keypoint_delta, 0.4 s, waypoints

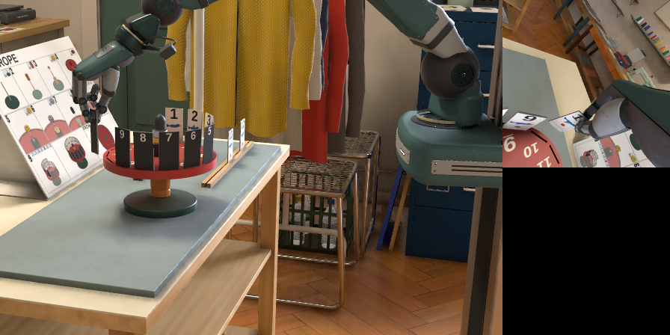R -279 346 1485, -12 99 9, -92 -8 -39, 0, tips 15 41 125, 16 55 126, 7 44 69. Camera 541, 1 28 96, 100 -2 0

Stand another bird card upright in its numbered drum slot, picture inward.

R522505500503500499495499496t502505499i501495498m500500501
